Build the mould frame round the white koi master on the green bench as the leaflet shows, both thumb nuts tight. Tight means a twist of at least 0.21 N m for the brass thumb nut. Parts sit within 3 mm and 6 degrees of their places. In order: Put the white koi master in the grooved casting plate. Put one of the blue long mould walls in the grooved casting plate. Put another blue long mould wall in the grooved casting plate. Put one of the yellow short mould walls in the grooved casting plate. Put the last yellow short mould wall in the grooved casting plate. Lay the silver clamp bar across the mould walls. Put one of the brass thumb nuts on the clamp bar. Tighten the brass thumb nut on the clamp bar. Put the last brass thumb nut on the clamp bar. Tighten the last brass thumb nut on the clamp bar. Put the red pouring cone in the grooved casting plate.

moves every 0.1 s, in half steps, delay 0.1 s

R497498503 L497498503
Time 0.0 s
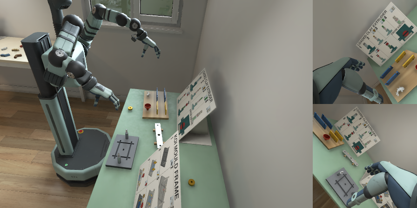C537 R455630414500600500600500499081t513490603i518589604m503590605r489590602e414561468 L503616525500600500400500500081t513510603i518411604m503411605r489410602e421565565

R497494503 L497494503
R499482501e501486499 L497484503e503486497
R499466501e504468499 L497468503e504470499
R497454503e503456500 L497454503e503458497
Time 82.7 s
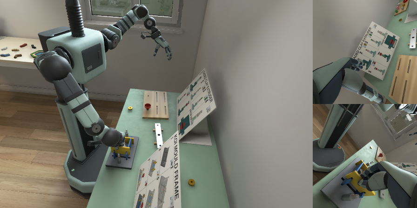C537 R468675392500600501510499599002t513535604i518550606m503550605r491534556e428573384 L520615522500600500410500544081t513510603i518411604m503411605r489410602e477568594

R499508501
R497508500
R496508501
R497512500
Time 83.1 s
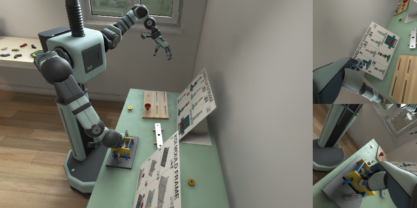C537 R468677392501600501511499599002t513535604i518550606m503550605r491534556e428574384 L520615522500600500410500544081t513510603i518411604m503411605r489410602e477568594

R497516500
R499514501
R499512501
R499508499
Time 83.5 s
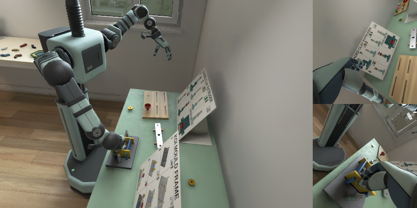C537 R468680392501600501511499599002t513535604i518550606m503550605r491534556e429576384 L520615522500600500410500544081t513510603i518411604m503411605r489410602e477568594

R497508500
R497508500
R497510500
hold
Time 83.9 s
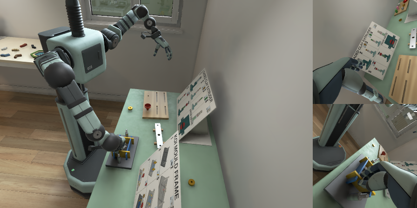C537 R468682392501600501511499599002t512535604i518550606m503550605r491534556e430578384 L520615522500600500410500544081t513510603i518411604m503411605r489410602e477568594

hold
hold
R497500503t500501499i500498499m500498499
Rt501500500i500499500m500499500
R497500503t500499500i500501500m500501500
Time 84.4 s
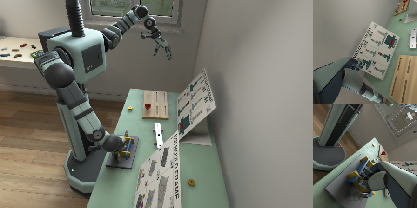C537 R468682392501600501511499599003t512534604i518549606m503550605r491534556e430578384 L520615522500600500410500544081t513510603i518411604m503411605r489410602e477568594

R498500504
R498498504i500502500m500502500
R498496504t500499500i500502500m500502500
R498490504t500495500i500505500m500505500
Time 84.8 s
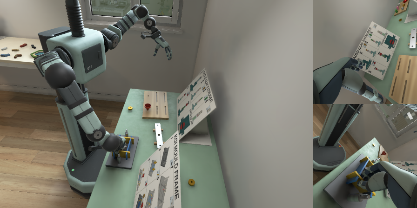C537 R468682393501600501511499599006t512532605i518551606m503551605r491534556e430578384 L520615522500600500410500544081t513510603i518411604m503411605r489410602e477568594

R497482503t500489499i500507500m501508500
R499470501t500489499i501504500m501506500
R501462501t500494500m502502500
R510462507500506500500
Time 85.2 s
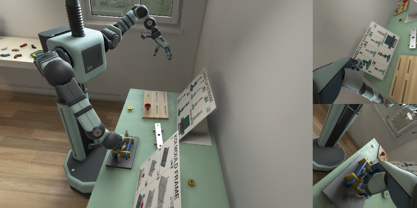C537 R468678393501600501511499599023t512522604i519557606m504558605r491534556e428574384 L520615522500600500410500544081t513510603i518411604m503411605r489410602e477568594

R521468519500516500500t500501500m501498500
R540482534500532500500e493494498
R558496547501544501500i501500500e500506497
R573504558501554501500e513514502
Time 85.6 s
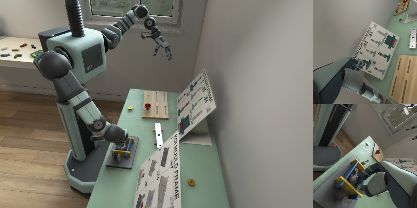C537 R475673398501600500527499596022t512522604i519557606m505556605r491534556e427572385 L520615522500600500410500544081t513510603i518411604m503411605r489410602e477568594

R583504565500560500500e522512509
R585504568500564500500
R585504568500564500500
R587504569500564500500
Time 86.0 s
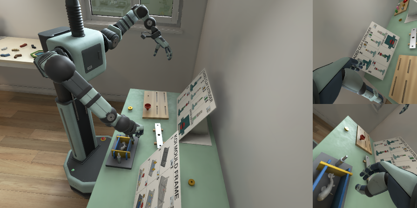C537 R492674411500600500565500576021t512522604i520556606m505556605r491534556e433574388 L520615522500600500410500544081t513510603i518411604m503411605r489410602e477568594

R585506571501562499500
R584506569501562499500
R580506565500560500500
R563514550499554499500
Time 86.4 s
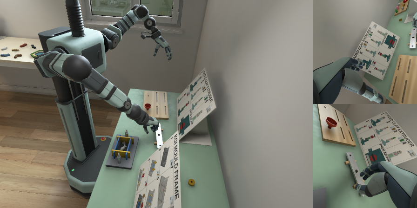C537 R511676425500600501591500541021t512522604i520556606m505556605r491534556e445576399 L520615522500600500410500544081t513510603i518411604m503411605r489410602e477568594

R545524537499546499500
R522530521500536500500
R508528509501526499500
R500518500500514497500
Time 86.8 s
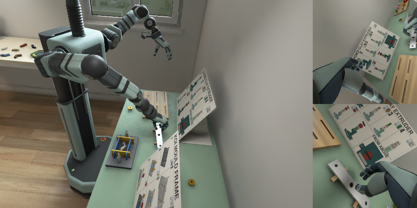C537 R519681432499600500599500511021t512522604i520556606m505556605r491534556e452581406 L521615522500600500410500544081t513510603i518411604m503411605r489410602e477568594

hold
R497500500
hold
hold
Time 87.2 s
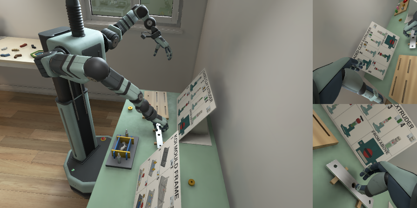C537 R520683432501600500600499507021t512522604i520556606m505556605r491534556e453582407 L520615522500600500410500544081t513510603i518411604m503411605r489410602e477568594

hold
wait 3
R497498497
hold
hold
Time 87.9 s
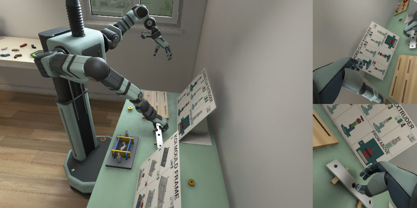C537 R520683432501600500600499507021t512522604i520556606m505556605r491534556e453582407 L520615522500600500410500544081t513510603i518411604m503411605r489410602e477568594

hold
R496504498t500496500i500503499m500504500
R493512498t500493500i500507499m500507500
R492516497t500490500i500510500m500510500
R493516498t500491500i500510500m500509500
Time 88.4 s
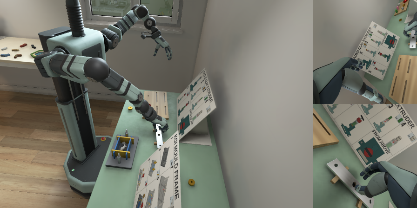C537 R519684431501600500600499507030t512518604i520561605m505561605r491534556e453584406 L520615522500600500410500544081t513510603i518411604m503411605r489410602e477568594

R494516497i500506500
R494520497
R496524498e503526497
R497524500
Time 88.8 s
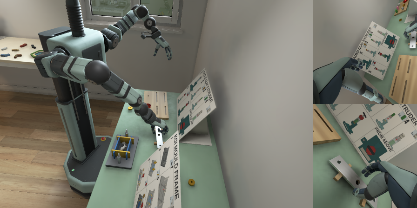C537 R518688431500600500600500507045t512511604i520568605m505568605r491534556e453587406 L520615522500600500410500544081t513510603i518411604m503411605r489410602e477568594

R497514500
R497504500500500500500
hold
hold
Rt502508500i498495500m498495500
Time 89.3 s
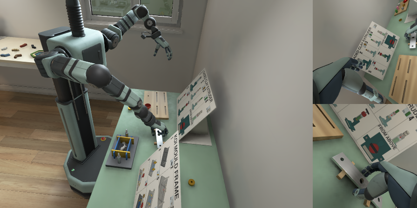C537 R518691431500600500600500507045t512511604i520569605m505569605r491534556e454589406 L520615522500600500410500544081t513510603i518411604m503411605r489410602e477568594

Rt502510500i499497501m498497501
Ri499497501m498497501
Ri500497501m499497501
hold
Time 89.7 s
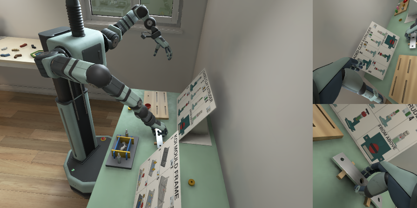C537 R518691431500600500600500507033t514519604i519565606m503565606r491534556e454589406 L520615522500600500410500544081t513510603i518411604m503411605r489410602e477568594

Rt500503501i500497501m500496501
Rt500504500i499496500m500496500
Rt500505500i499495500
Rt500506499i499494499m500495500
Rt500504499
Rt499503499
Rt499502499
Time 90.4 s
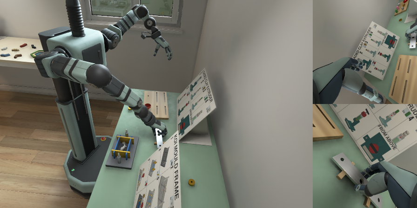C537 R518691431500600500600500507029t513519605i518560606m503560608r491534556e454589406 L520615522500600500410500544081t513510603i518411604m503411605r489410602e477568594

hold
hold
R499492499
R499486499
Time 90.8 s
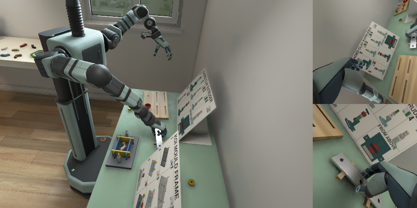C537 R518691431500600500600500507029t513518605i518559606m503560607r491534556e454589406 L521615522500600500410500544081t513510603i518411604m503411605r489410602e477568594

R499480499
R494478497
R480476491500502500500
R465472480500504500500
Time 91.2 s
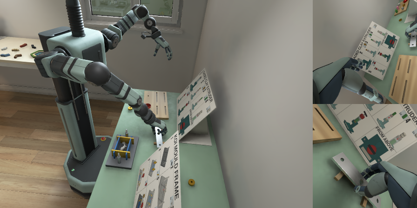C537 R517687431500600500600500507029t513518605i518559606m503560608r491534556e452585405 L521615522500600500410500544081t513510603i518411604m503411605r489410602e477568594

R447468467500506500500
R433464458500506500500
R421458451500508500500
R414454446500508500500
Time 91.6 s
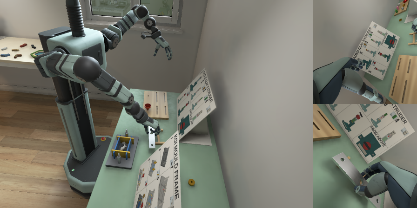C537 R504680423500600500600500502029t513518605i518559606m503560608r491534556e443576397 L520615522500600500410500544081t513510603i518411604m503411605r489410602e477568594

R411452443500508500500e421456445
R410452445500508500500e411460446
R410452445500510500500e405462452
R414456446499510501500
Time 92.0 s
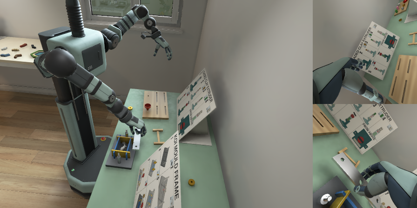C537 R486670411501600500600499496029t513518605i518559606m503560608r491534556e425567386 L520615522500600500410500544081t513510603i518411604m503411605r489410602e477568594

R422468452500508503500
R436484461500508503500
R461506476
R482522489499504501500
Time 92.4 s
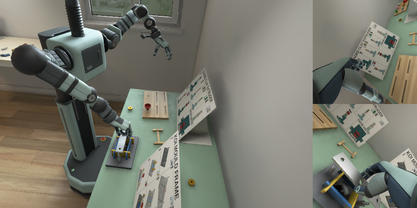C537 R473667404500600500600500490029t513518605i518559606m503560608r491534556e410564380 L520615522500600500410500544081t513510603i518411604m503411605r489410602e477568594

R494522497
hold
hold
hold
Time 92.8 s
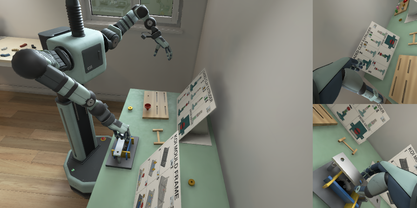C537 R473670403499600499599501489029t513518605i518559606m503560608r491534556e411566380 L521615522500600500410500544081t513510603i518411604m503411605r489410602e477568594

hold
hold
R500498503
hold
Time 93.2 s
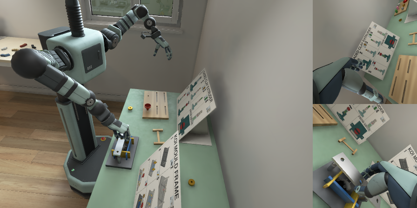C537 R473669403499600500599501489029t513518605i518559606m503560608r491534556e412566380 L520615522500600500410500544081t513510603i518411604m503411605r489410602e477568594

hold
hold
R498500504497502497500
R498502507493502496500
R498508510493502496500
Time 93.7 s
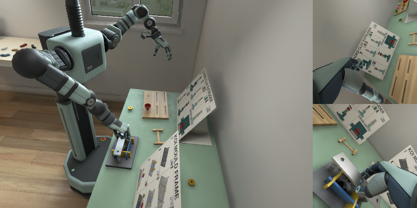C537 R473670404500600498599499488029t513518605i518559606m503560608r491534556e413566380 L520615522500600500410500544081t513510603i518411604m503411605r489410602e477568594

R500512508493502496500
R498510504
hold
hold
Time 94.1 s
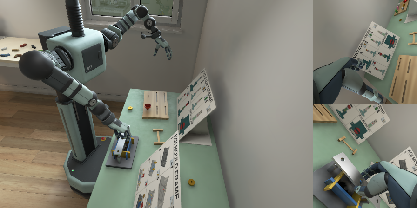C537 R473672405503600494599497488029t513518605i518559606m503560608r491534556e416568380 L521615522500600500410500544081t513510603i518411604m503411605r489410602e477568594

hold
R499500499
R501502499
R500504500
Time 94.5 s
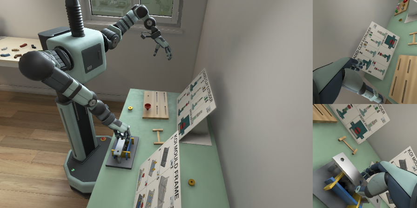C537 R473672405503600494599497488029t513518605i518559606m503560608r491534556e416568380 L520615522500600500410500544081t513510603i518411604m503411605r489410602e477568594

R499506499
R497508500499500499500
R497510500
R496512501
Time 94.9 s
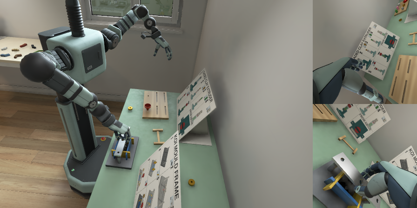C537 R473674405503600494599496488029t513518605i518559606m503560608r491534556e417570380 L520615522500600500410500544081t513510603i518411604m503411605r489410602e477568594

R497516500
R497518500
R499514501
R497510500
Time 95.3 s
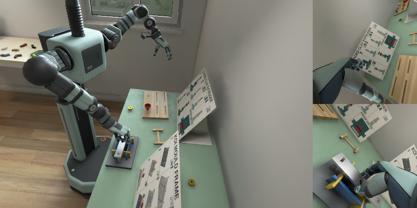C537 R473677405503600494599496488029t513518605i518559606m503560608r491534556e418573379 L520615522500600500410500544081t513510603i518411604m503411605r489410602e477568594

R497508500
hold
hold
hold
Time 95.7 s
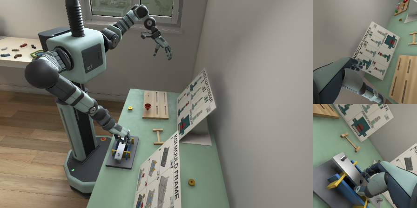C537 R473679405503600494599496488029t513518605i518559606m503560608r491534556e418574379 L520615522500600500410500544081t513510603i518411604m503411605r489410602e477568594

R499500501t500502500i500499500m500499500
Rt501500500i500499500m500499500
Rt500499500i500501500m500501500
Rt500499500
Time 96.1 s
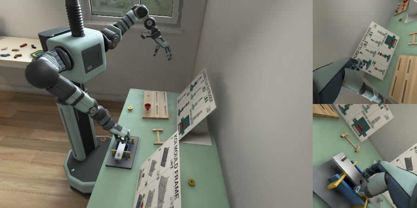C537 R473679405503600494599496488031t513516605i518560606m503560608r491534556e419574379 L520615522500600500410500544081t513510603i518411604m503411605r489410602e477568594

Rt500499500i500502500m500502500
Rt500499500
Rt500495500i500505500m500505500
Rt500493499i501508499m501508498
Rt500494500m502507498
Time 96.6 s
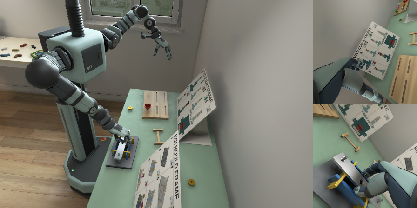C537 R473679405503600494599496488036t513514605i518563606m503564608r491534556e419574379 L520615522500600500410500544081t513510603i518411604m503411605r489410602e477568594

Rt500494500i501504499m502503498
Rt500494500i501501500
Rt500494500
Rt500493500
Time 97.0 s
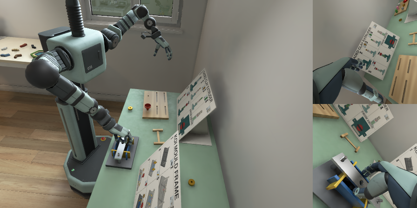C537 R473679405503600494599496488043t513512604i519568606m505568605r491534556e419574379 L520615522500600500410500544081t513510603i518411604m503411605r489410602e477568594

Rt500493500m501500500
Rt500492500
hold
R494496500t500492500
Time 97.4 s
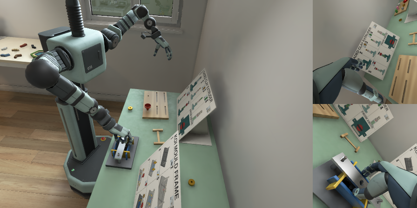C537 R473679405503600494599496488044t513511604i519568606m505568605r491534556e419574379 L520615522500600500410500544081t513510603i518411604m503411605r489410602e477568594

R494490500
R496478501501498501500t500493500
R500466500504492502500t500501500e475478499
R501460507506484503500t500506500e468474497
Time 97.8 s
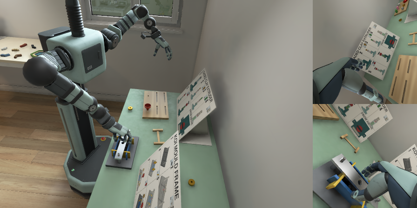C537 R473675405502600495599497490051t513504604i519568606m506568605r491534556e416571379 L520615522500600500410500544081t513510603i518411604m503411605r489410602e477568594

R499462523507472504500
R498474551507460504500
R497492579506454503500t500502500
R498506600501450501500
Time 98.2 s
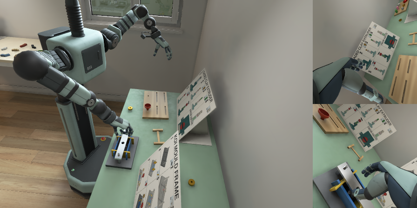C537 R473670415500600500599500515045t513510604i519568606m506568605r491534556e414568380 L520615522500600500410500544081t513510603i518411604m503411605r489410602e477568594

R498510606500448500500
R496510607500448500500
R496510607501448499500
R496510607501448499500
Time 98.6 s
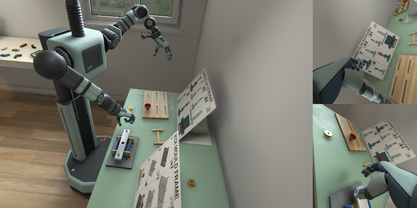C537 R473672437500600500586500551045t513511604i519568606m506568605r491534556e428569386 L521615522500600500410500544081t513510603i518411604m503411605r489410602e477568593

R495510606500448500500
R495510606500450500500e566516550
R496510607500450500500
R496510605501448499500
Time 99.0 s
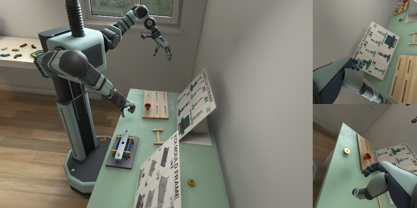C537 R473675459500600499562501579045t513511604i519568606m506568605r491534556e442572397 L520615522500600500410500544081t513510603i518411604m503411605r489410602e477568594

R496510605501448499500
R495510606501450499500
R495508600500452500500
R496512586500454500500
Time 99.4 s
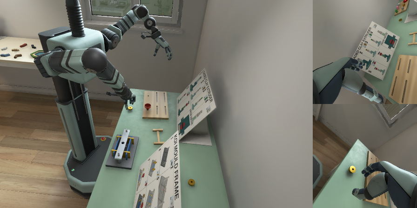C537 R473677481500600500529500596045t513511604i519568606m506568605r491534556e454575413 L521615522500600500410500544081t513510603i518411604m503411605r489410602e477568594

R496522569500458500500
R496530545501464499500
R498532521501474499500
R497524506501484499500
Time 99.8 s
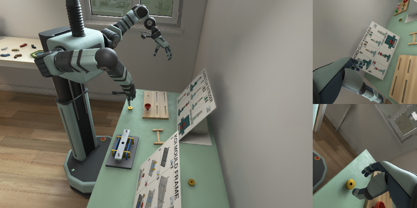C537 R473683491500600500503500600045t513511604i519568606m506568605r491534556e459581424 L521615522500600500410500544081t513510603i518411604m503411605r489410602e477568593

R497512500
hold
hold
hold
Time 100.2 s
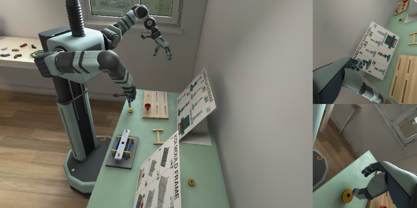C537 R473684491500600500500500600045t513511604i519568606m506568605r491534556e460582424 L520615522500600500410500544081t513510603i518411604m503411605r489410602e477568593

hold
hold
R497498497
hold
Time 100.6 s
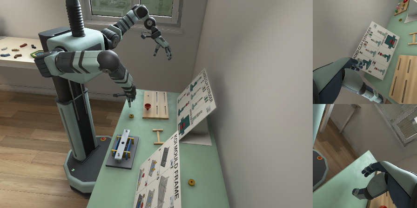C537 R473684491500600500500500600045t513511604i519568606m506568605r491534556e460582424 L521615522500600500410500544081t513510603i518411604m503411605r489410602e477568593

hold
hold
R499494482t500501500i500499500m500499500
R503486462
R508478441
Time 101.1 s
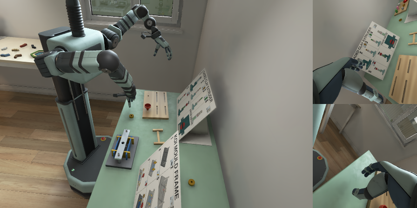C537 R473684489500600500500500600044t513511604i519568606m506568605r491534556e459581422 L521615522500600500410500544081t513510603i518411604m503411605r489410602e477568593

R511474427e475476447
R511480424e475482450
R509492431e479490460
R506512454e491508476
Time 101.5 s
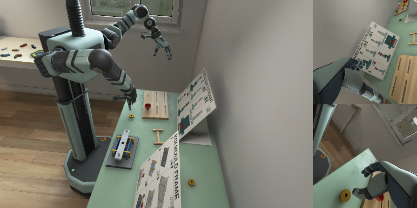C537 R475679475500600501500499600043t513511604i519567606m506567605r491534556e454576412 L520615522500600500410500544081t513510603i518411604m503411605r489410602e477568593

R502524479
R499520493
R499508499
hold
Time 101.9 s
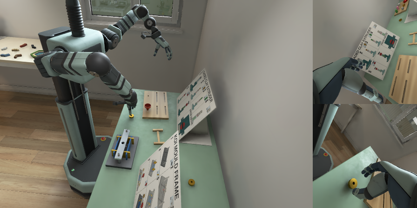C537 R476683470500600501500499600043t513511604i519567606m506567605r491534556e454579410 L521615522500600500410500544081t513510603i518411604m503411605r489410602e477568594

hold
hold
hold
R497514500
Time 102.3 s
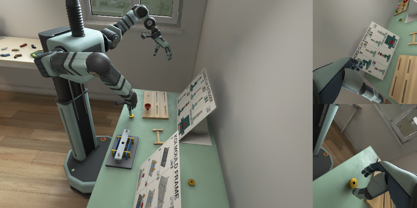C537 R476683470500600500500500600043t513511604i519567606m506567605r491534556e454579411 L520615522500600500410500544081t513510603i518411604m503411605r489410602e477568594

R497528500
R497534500
R497530500
R497528500
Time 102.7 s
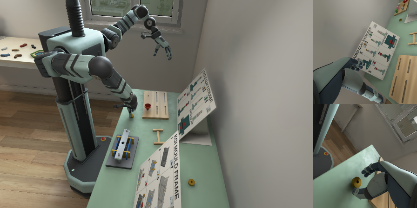C537 R476689470500600501500499600043t513511604i519567606m506567605r491534556e456584411 L521615522500600500410500544081t513510603i518411604m503411605r489410602e477568594

R499522499
R497514500
R497504500
hold
